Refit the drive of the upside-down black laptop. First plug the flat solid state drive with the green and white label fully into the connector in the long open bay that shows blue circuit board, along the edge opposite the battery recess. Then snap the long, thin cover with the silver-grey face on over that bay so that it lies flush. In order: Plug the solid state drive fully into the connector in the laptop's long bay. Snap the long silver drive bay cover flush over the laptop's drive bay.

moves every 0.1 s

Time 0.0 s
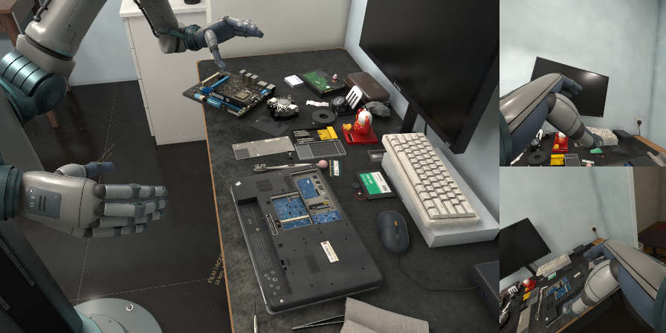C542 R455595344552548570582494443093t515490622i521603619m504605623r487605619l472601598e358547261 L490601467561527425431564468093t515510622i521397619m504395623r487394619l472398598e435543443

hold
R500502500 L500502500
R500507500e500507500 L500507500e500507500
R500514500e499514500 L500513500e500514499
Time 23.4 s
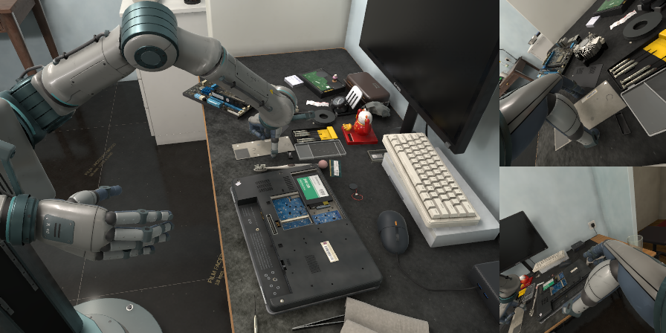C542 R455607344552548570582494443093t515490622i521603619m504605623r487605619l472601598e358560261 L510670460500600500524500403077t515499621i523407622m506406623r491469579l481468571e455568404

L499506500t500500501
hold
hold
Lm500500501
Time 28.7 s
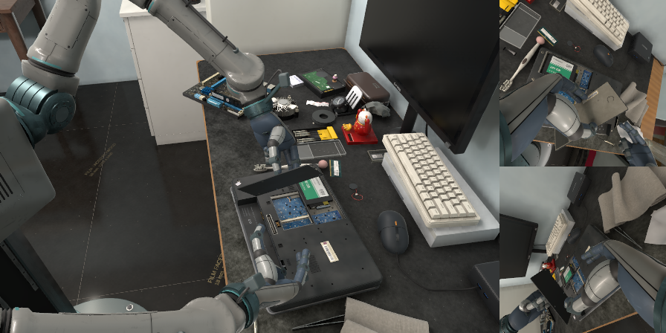C542 R510640349512502599578562490084t515498622i523597621m506598623r491531578l482533570e408587286 L516636390505537407441426467050t515488623i524424623m507421623r492471564l483469557e429551443

R501500500 L508499450478514488500e522555542
L507499453478513489500
L506499459481511491500
L506499471486508493500
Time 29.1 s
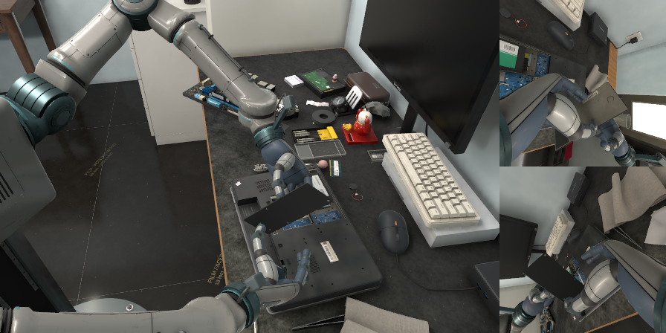C542 R511640349512502599578562489084t515498622i523597621m506598623r491531578l482533570e408587286 L518634368489508401427432503050t515488623i524424623m507421623r492471564l483469557e439574457

L504500483491505495500
L502501493
L501501499498500500500
hold
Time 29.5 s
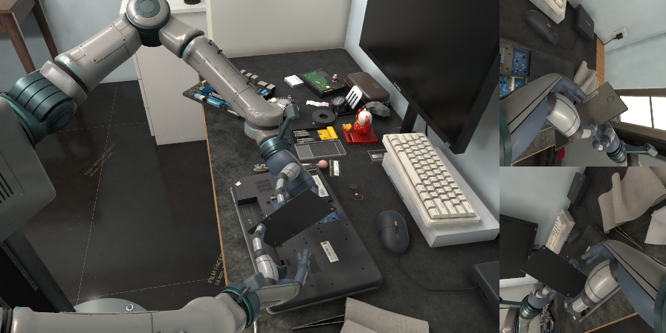C542 R511640350512502599578562489084t515498622i523597621m506598623r491531578l482533570e408587287 L518633364484500401424436512050t515488623i524424623m507421623r492471564l483469557e442581458

hold
R500500500
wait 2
L499501500
hold
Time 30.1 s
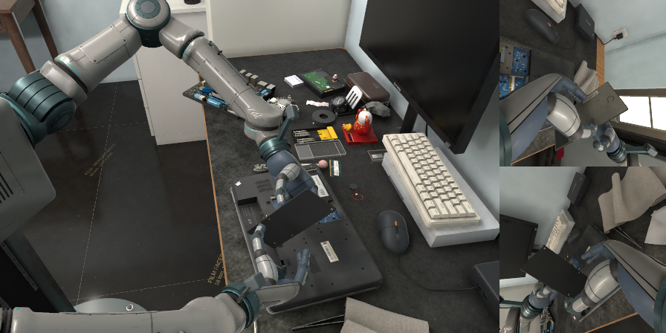C542 R510640349512502599578562489084t515498622i523597621m506598623r491531578l482533570e408587286 L518634364484500401425436512050t515488623i524424623m507421623r492471564l483469557e442581458

hold
hold
R500502509
R500504517499500500500
R501504519498500500500
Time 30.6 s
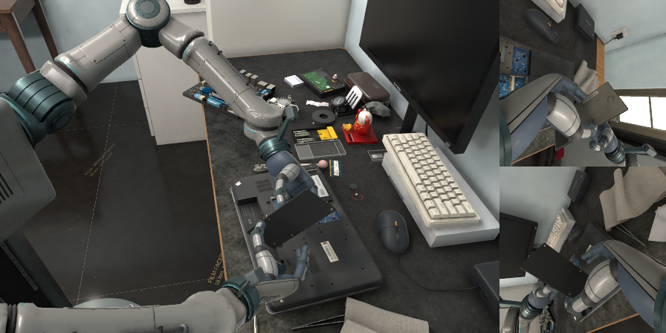C542 R511641353512502599578562489084t515498622i523597621m506598623r491531578l482533570e409587288 L518633364484500401425436512050t515488623i524424623m507421623r492471564l483469557e442582458

R501503517
R501502513
R501501510
R501500506
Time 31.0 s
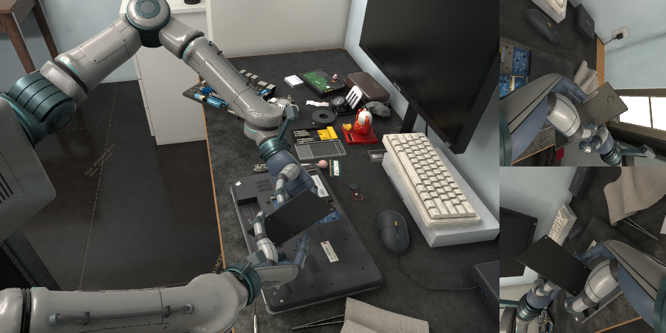C542 R511641359512503599578562488084t515498622i523597621m506598623r491531578l482533570e411588291 L518633364484500401425436512050t515488623i524424623m507421623r492471564l483469557e442582458

hold
hold
hold
Rt500512500i500485502m501488500
hold
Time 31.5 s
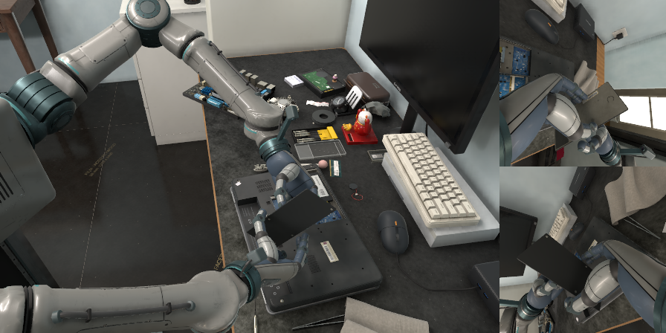C542 R511641360512503599578562488083t515498622i523596621m506597623r491531578l482533570e411588291 L518633364484500401425436512050t515488623i524424623m507421623r492471564l483469557e442582458

Rt500511500m500489500
Rt500498500i500498500m500493500
Rt500502500i500495500m500499499r500500498l501499500
Rt500508500i500493500m500498499r501499496l501499497
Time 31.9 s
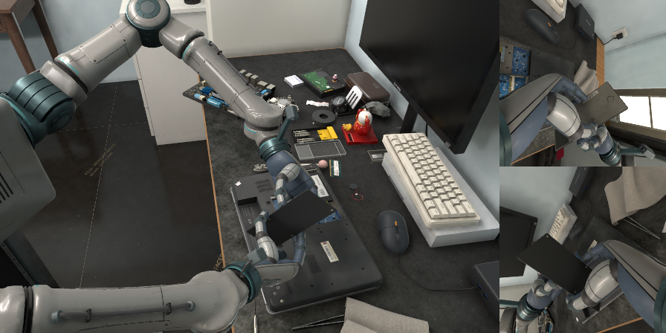C542 R511641360512503599578562488067t515504622i524586623m507586623r491531578l482532570e411588291 L518633364484500401425436512048t516487622i523427623m507421623r492471564l483469557e442582458

Rt500512500l502499496
Rt500513499i500490500m500494500r500499496
Rr500499496l501499496
Rr500499496l501499496
Rr500499496l501499496
Rr500499496l501500496 Lt500492499i500499500m499507499r499500500l500500501
Rr500499496 Lt500497499i500494500m499502499r499500504l500500506
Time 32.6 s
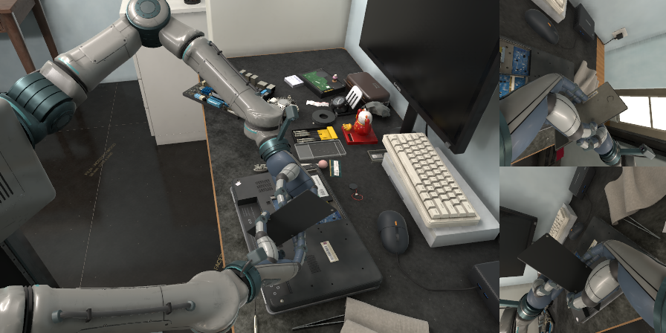C542 R511642360512503599578562488065t516506622i524586623m507586623r492529570l484531560e411588291 L518633364484500401424436512048t516487622i523427623m506420623r492471565l483469557e442582458

Rr500499496l500500497 Lt499503500i500488500m500495500r499499509l500499510
Rr500499496 Lt499505500i500488500m500493500r500499507l500499508
Lt499506500m500493500
Rr500500497l500501499 Lt500503500r500499503l500500502
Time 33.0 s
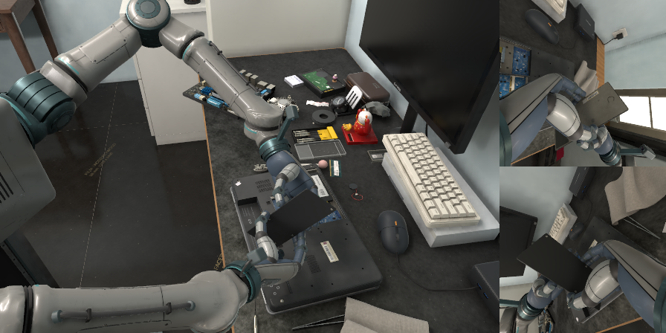C542 R511641360512503599578562488065t515506622i524586623m507586623r492528566l483530558e411588291 L518633364484500401425436512063t515492622i524414623m506414623r492470573l482468565e442582458

Ll500499502
Lr500499503l500499502
Ri499490500r500501498 Lr500499503l500499502
Ll500500504
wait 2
L502500512
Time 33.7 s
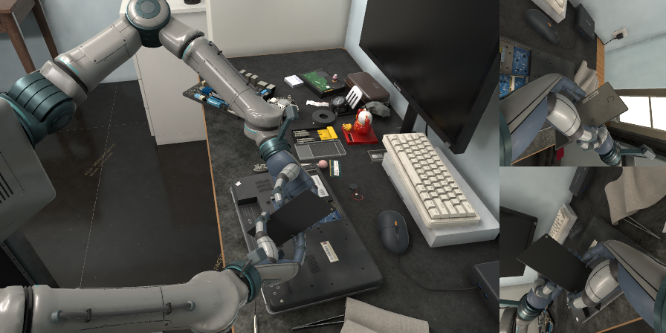C542 R511641360512503599578562488065t515506622i524586622m507586623r492529564l483531557e411588291 L518633364484500401425436512064t515492622i524413623m506413623r492469578l482468570e442582458

L503500522
Re499507493 L502500517
Re498512488
R500500498e497513487
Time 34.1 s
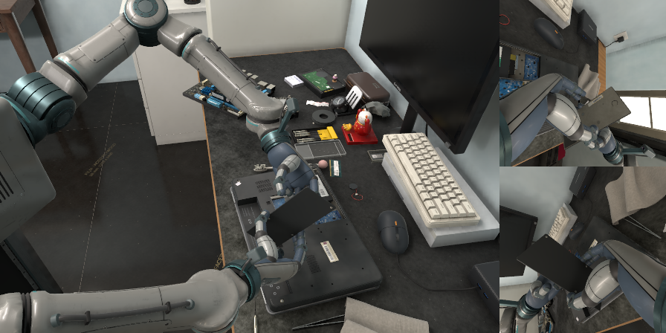C542 R511641360512504599578562488065t515506622i524586622m507586623r492529564l483531557e410590289 L519634370484500401425436512064t515492622i524413623m506413623r492468578l482468570e440582460

Re497514488
Re497515489
Re498515491
Re497514492
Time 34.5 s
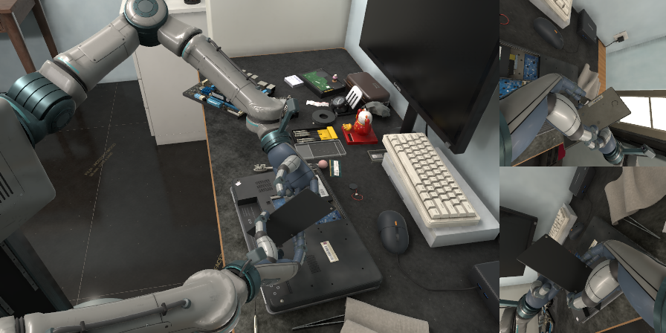C542 R511641360512503599578562488065t515506622i524586622m507586623r492529564l483531557e409596284 L519633370484500401425436512064t515492622i524413623m506413623r492468578l482468570e440582460

Re498515493
Re498514494
Re498515494
Re497516495 Le500500500
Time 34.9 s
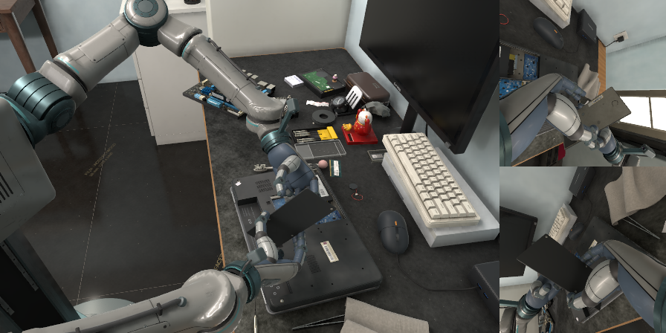C542 R511641360512503599578562488065t515506622i524586622m507586623r492529564l483531557e408603281 L519633370484500401425436512064t515492622i524413623m506413623r492468578l482468570e440582460

R500500500e497516496
Rt502511499i498489500e498517497
R500500500499500499500e497518497
Re497519498
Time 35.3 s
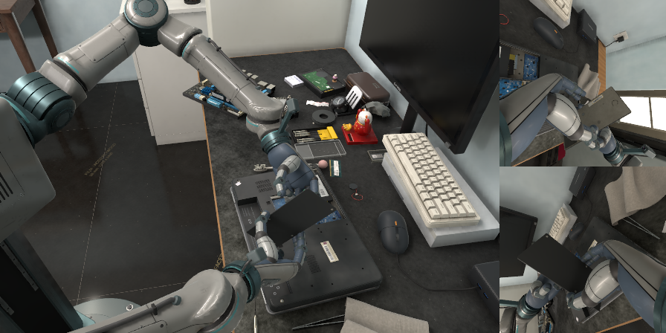C542 R511641360513504599578562488065t516506622i523586622m507586623r492529564l483531557e407610280 L519634370484500401425436512064t515492622i524413623m506413623r492468578l482468570e440582460

Re497518499 L500499501501500500500
R501500499497498499500 L502496514504501499500
R502500499494497497500t499511499 L505491530509501497500
R504498499489495494500e505497507 L506486535516502495500
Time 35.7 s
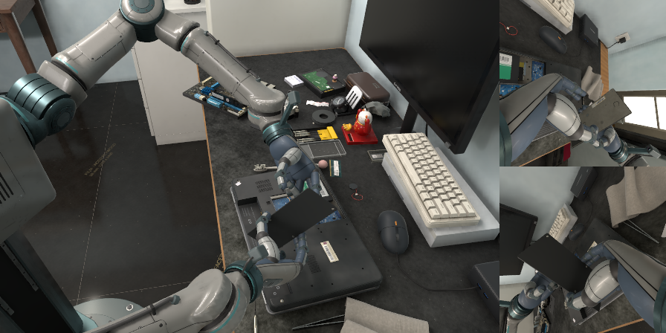C542 R512642359510508599579559487065t516506622i523586622m507586623r492529564l483531557e407614280 L520632376484507402423436508064t515492622i524413623m506413623r492468578l482468570e437578460

R504500500484492492500e506493510 L504483530522504493500
R506500499481491491500e508489513 L503483528526504492500
R508499499479491490500e509486515 L502486530527504492500
R507500500479490490500e510485517 L501490530527504493500
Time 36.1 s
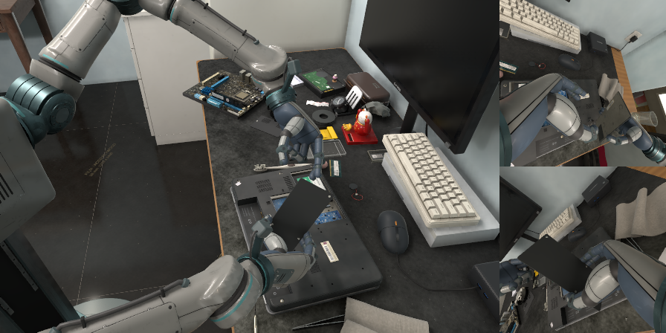C542 R514642359501534594588544483065t515506622i523586622m507586623r492529564l483531557e410610286 L522626390482542411416446491064t515492622i524413623m506413623r492468578l482468570e432560451

R507500501478490490500e509485518 L499494528527504492500
R507501501479490490500 L498498524527504492500
R506501501479490490500 L497501524527504492500
R506502502479491490500 L496504524527504493500
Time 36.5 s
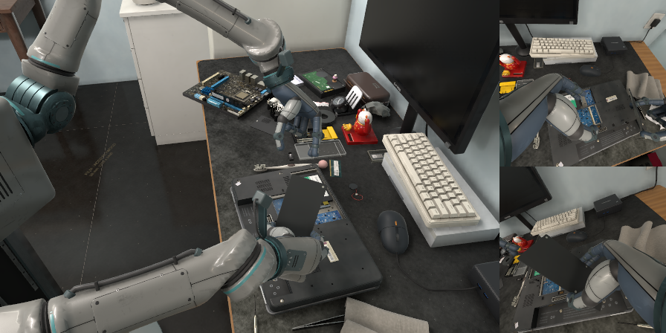C542 R516644358494562578596526487065t515506622i523586622m507586623r492529564l483531557e413604293 L521626403485575436410463478064t515492622i524413623m506413623r492468578l482468570e427547439

R506502503478491489500 L496505526527504492500
R506504504478490490500 L495506526526504492500
R506506505478490490500 L495507527526504492500
R506508507479490490500 L495507525526504493500
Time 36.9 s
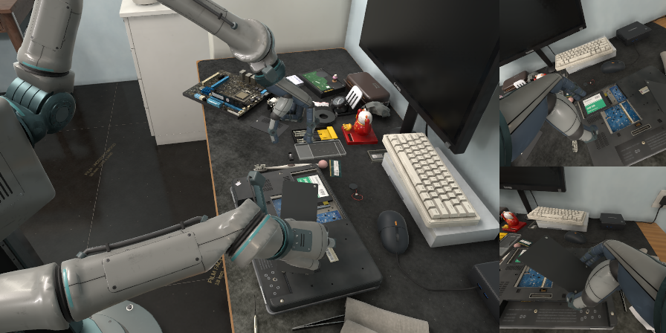C542 R519646359495585552600508496065t515506622i523586622m507586623r492529564l483531557e416600302 L520629416493596471405485473064t515492622i524413623m506413623r492468578l482468570e423539425

R506509507479490490500 L495507523523503494500
R505509507479490490500e502500518 L497506517518502495500
R505510508478490489500e502502517 L498505512512501496500
R504510508480491490500 L499502506506501498500
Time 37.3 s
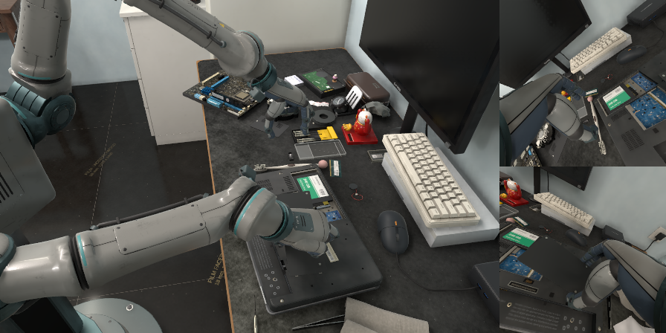C542 R522651361503597522599494512065t515506622i523586622m507586623r492529564l483531557e417600310 L519632424500600499404500474064t515492622i524413623m506413623r492468578l482468570e422538411

R504509508482492491500
R503507506486494493500t499511499i500490500
R502505504491496496500
R501503502495498498500
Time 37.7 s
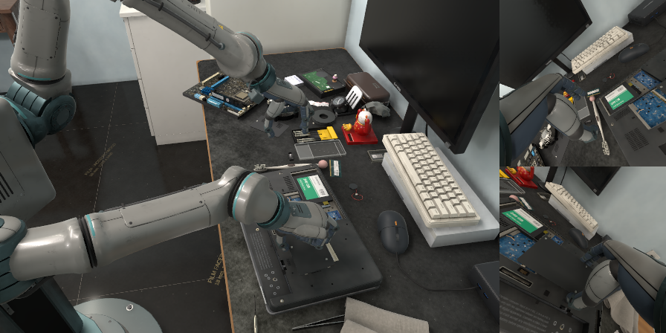C542 R524654363512599501596488523065t515506622i523586622m507586623r492529564l483531557e417599316 L519632425501600500403501474064t515492622i524413623m506413623r492468578l482468570e422538410

R500501500498499499500
R500500500
L499500500
hold
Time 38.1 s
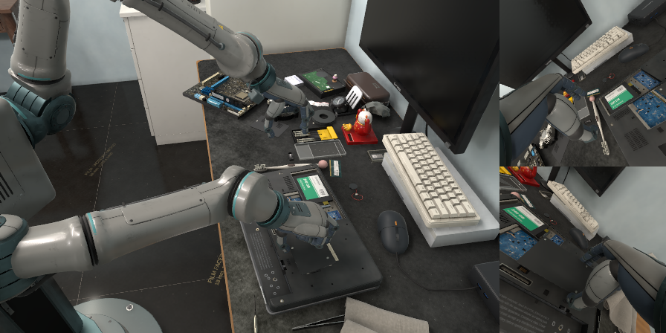C542 R524654363513599500596488525065t514506622i524585622m507586623r492529564l483531557e417599316 L519632425501600500403501474064t515492622i524413623m506413623r492468578l482468570e422538410

R500507502501501501500
R499515504501501502500
R499517504
R500513502t502511499
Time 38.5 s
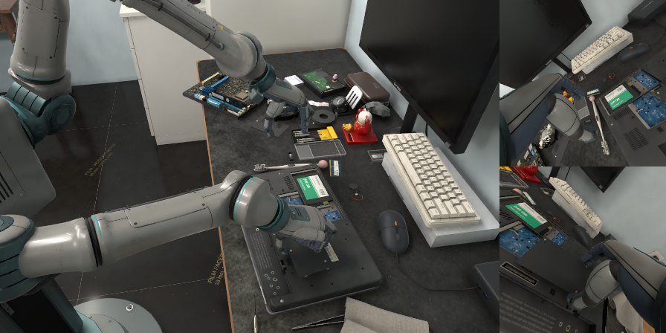C542 R523659364511599501597489524065t514506622i524585622m507586623r492529564l483531557e417602318 L518632425501600500403501474064t515492622i524413623m506413623r492468578l482468570e422538410

R500508500 L500500500
hold
hold
Rt500510499i499491500
Rt500504500i500496500m500498500
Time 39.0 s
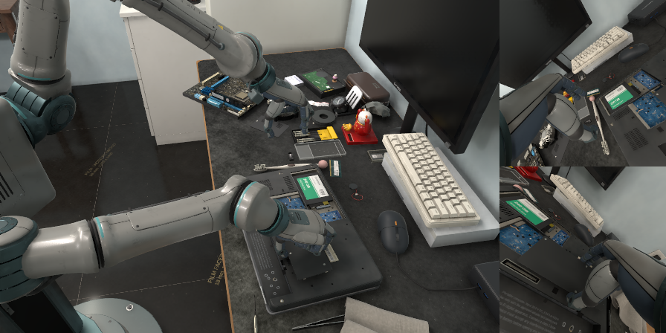C542 R523661364511599500597489524065t515506622i523586622m507586623r492529564l483531557e417603319 L518632425501600500403501474064t515492622i524413623m506413623r492468578l482468570e422538410

Rt500499500i500501500m500501500r500500499
Rt500497500i500503500m500503500r500500499
Rt500495500i500505500m500505500r499500500
Rt500494500i500508499m500506500r500500503l500500504
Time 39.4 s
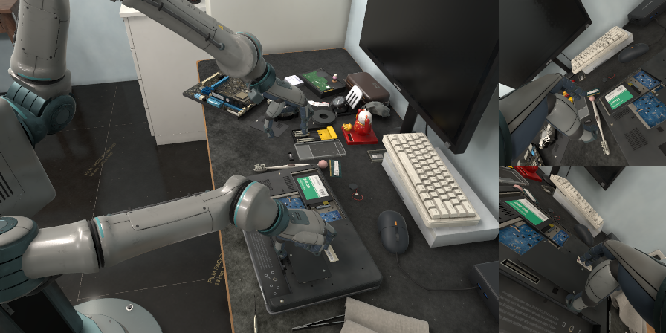C542 R523661364511599500597489524074t515501622i524590622m507590623r492529565l483531557e417603319 L518632425501600500403501474064t515492622i524413623m506413623r492468578l482468570e422538410

Ri500505500r500499506l500500508
Rt500498499i500502500r499501509l500499508
Ri500499500l500501506
Rt500502500l499502504
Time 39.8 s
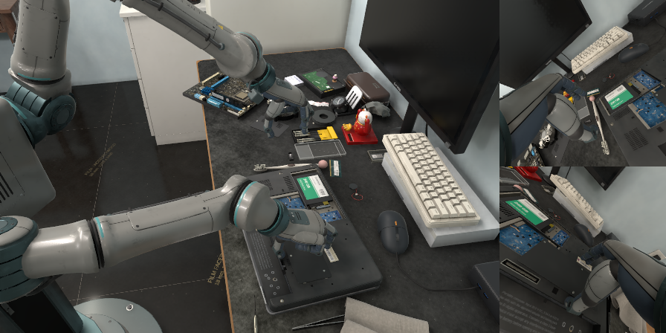C542 R523661364511599500597489524080t515499622i524593622m507593623r491530574l482531565e417603319 L518632425501600500403501474064t515492622i524413623m506413623r492468578l482468570e422538410

Rt500503500r500501503l500502504
Rt500503500r500501503
Rl500500502
R500499500r500501501
R500491500l500500501
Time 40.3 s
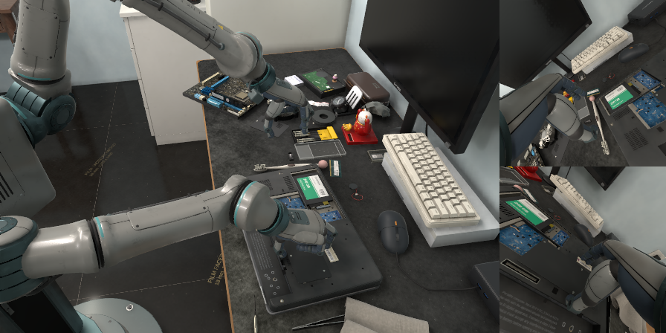C542 R523661364511599500597489524076t515502622i524593622m507593623r491531578l482532569e417603319 L518632425501600500403501474064t515492622i524413623m506413623r492468578l482468570e422538410

R500480499l500500502e500493495
R500469489503504501500e500486486
R500464475506509501500e498480473
R501466460510513501500
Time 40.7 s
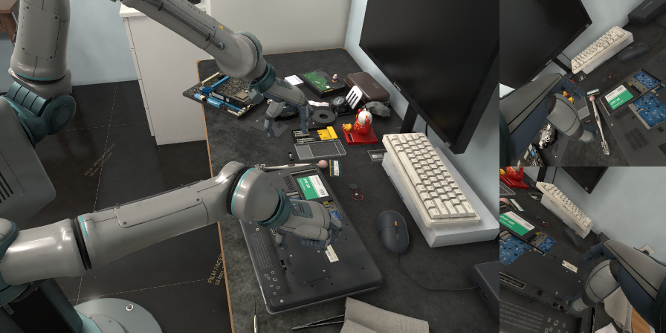C542 R523647357511599505598488514076t515502622i524593622m507593623r491531578l481532570e417597313 L518632425501600500403501474064t515492622i524413623m506413623r492468578l482468570e422538411

R502472449512516502500
R502476445513517502500
R501478446513517502500
R501478446513518502500e489492468
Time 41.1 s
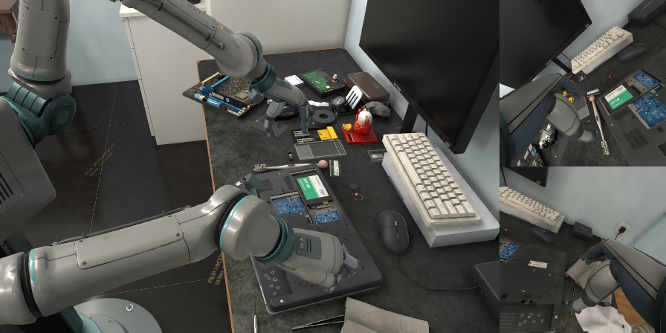C542 R524637334512597522599491486076t515502622i524593622m507593623r491531578l481532570e413589296 L518632425501600500403501474064t515492622i524413623m506413623r492468578l482468570e422538411

R501477445513518502500
R501479448513516502500
R501481454511515502500
R501486464508512502500
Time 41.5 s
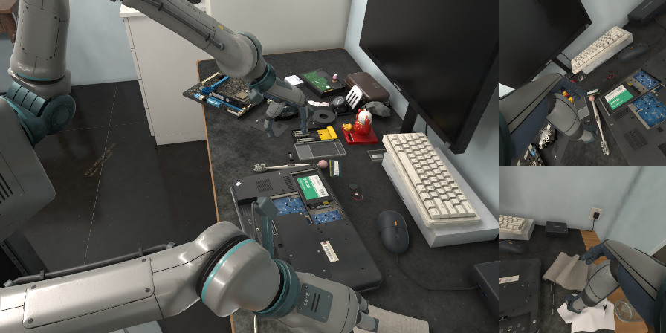C542 R524628313517592536592498461076t515502622i524593622m507593623r491531578l481532570e408587286 L518632425501600500403501474064t515492622i524413623m506413623r492468578l482468570e422538411

R500490476505507501500
R500495489503504500500
R500498496
hold
hold
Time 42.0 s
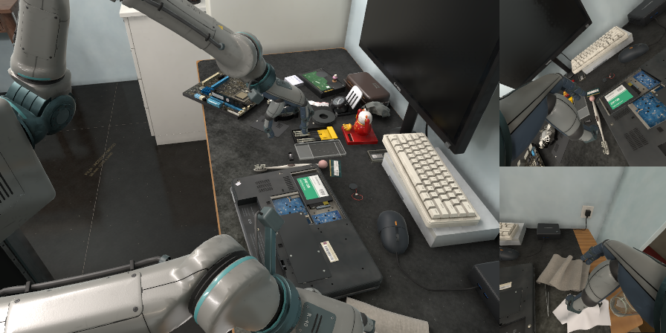C542 R524626308519591538590500457076t515502622i524593622m507593623r491531578l481532570e407586284 L518632425501600500403501474064t515492622i524413623m506413623r492468578l482468570e422538410

hold
hold
hold
Le499500507
Le498500513
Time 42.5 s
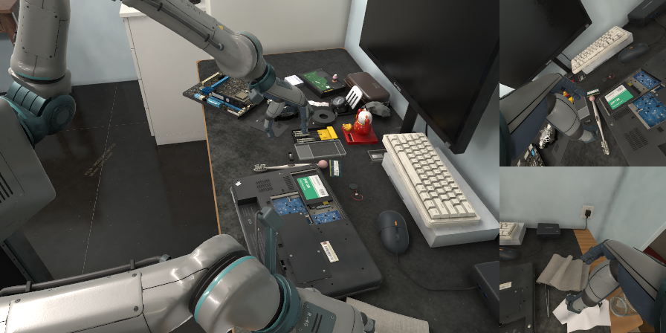C542 R524626308519591538590500457076t515502622i524593622m507593623r491531578l481532570e407586284 L518632425501600500403501474064t515492622i524413623m506413623r492468578l482468570e422538412

R500500500 Le498500515
Le498501516
Le498501516
L500500499t500505500i500495499m500495500e499502516
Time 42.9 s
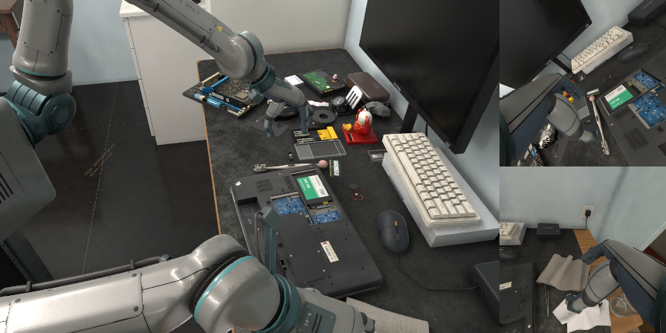C542 R524626308519591538590500457076t515502622i524593622m507593623r491531578l481532570e407586284 L518632425501600500403501474065t515492622i524413623m506413623r492468578l482468570e421538418

L501502491t500507500i500493499m500493500e502501504
L502505479e506501487
L504509464e510501472
L506512451501501501500e512504463
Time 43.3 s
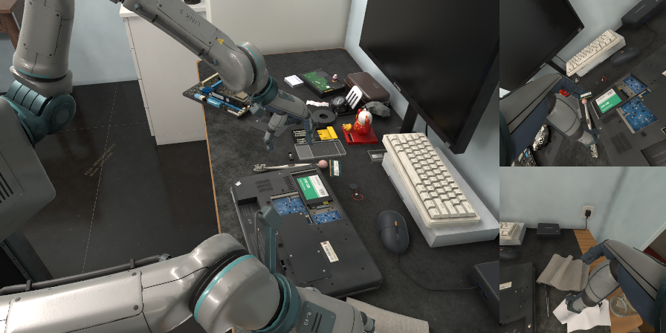C542 R524626308519591538590500457076t515502622i524593622m507593623r491531578l481532570e407586284 L520634413500600500403500474078t515499622i524406622m506406623r492468578l482468570e423538414

L506514445
L506515443
L506515443
L506517442
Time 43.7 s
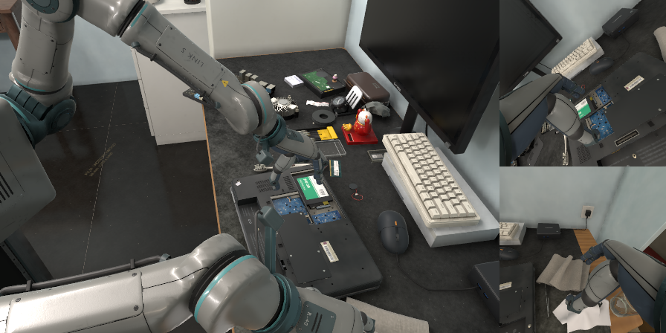C542 R524626308519591538590500457076t515502622i524593622m507593623r491531578l481532570e407586284 L522641388500600501403500475078t515499622i524406622m506406623r492468578l482468570e428542395

L506516446
L505516449e509516474
L504513459e508513483
L503508474e505509488
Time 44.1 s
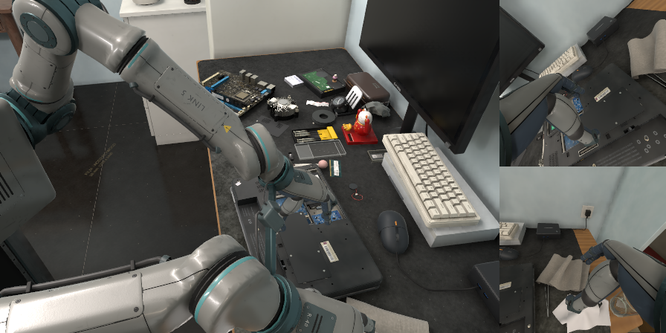C542 R525626308519591538590500457076t515502622i524593622m507593623r491531578l481532570e407586284 L524647368500600501403500475078t515499622i524406622m506406623r492468578l482468570e431549383

L501503487499501501500e502505493
L500501496e501502497
L500500500500500500500
hold
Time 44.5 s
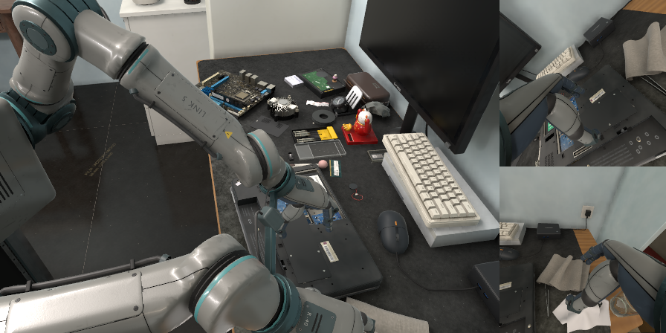C542 R524626308519591538590500457076t515502622i524593622m507593623r491531578l481532570e407586284 L524648366499600501403499476078t515499622i524406622m506406623r492468578l482468570e432551380

hold
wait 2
L501499500
L501498500
hold
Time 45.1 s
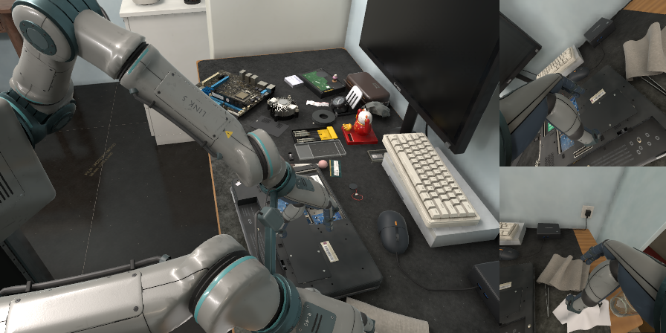C542 R524626308519591538590500457076t515502622i524593622m507593623r491531578l481532570e407586284 L524648366499600501403499475078t515499622i524406622m506406623r492468578l482468570e432550380

hold
hold
L500510501500500499500
L500520501
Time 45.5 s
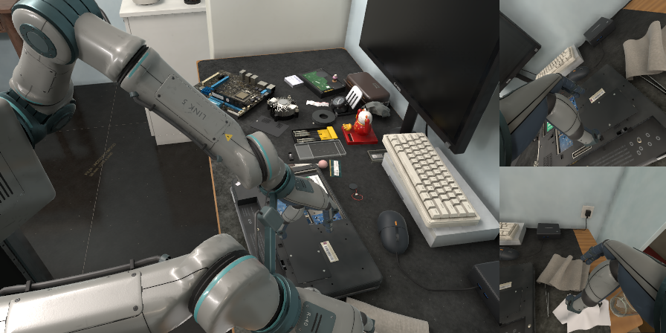C542 R524626308519591538590500457076t515502622i524593622m507593623r491531578l481532570e407586284 L524650366500600501403500475078t515499622i524406622m506406623r492468578l482468570e432551379

L500523501
L500520501
L499516501
L499512500
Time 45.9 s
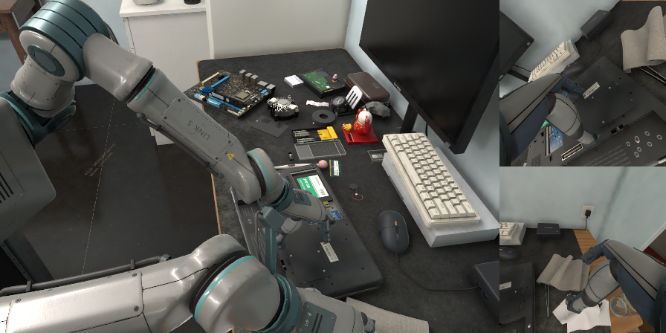C542 R524626308519591538590500457076t515502622i524593622m507593623r491531578l481532570e407586284 L524658367500600501403500476078t515499622i524406622m506406623r492468578l482468570e434556375

L500510500500500499500
L501509500
L500506500
hold
hold
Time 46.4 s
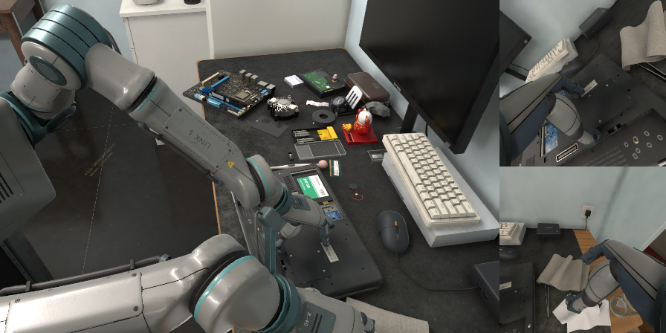C542 R524626308519591538590500457076t515502622i524593622m507593623r491531578l481532570e407586284 L524661367500600501403501475078t515499622i524406622m506406623r492468578l482468570e435558373

hold
L500502500
L500503500
L500504500t500500499
L500505500
L500505500
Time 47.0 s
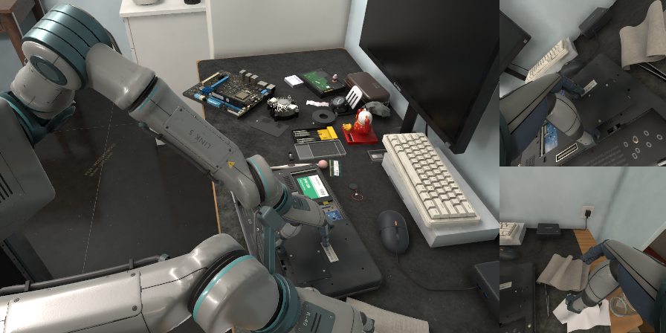C542 R524626308519591538590500457076t515502622i524593622m507593623r491531578l481532570e407586284 L524661367500600500403500476078t515499621i524406622m506406623r492468578l482468570e435558373

L500505500
L500506500
hold
Lt501499501
hold
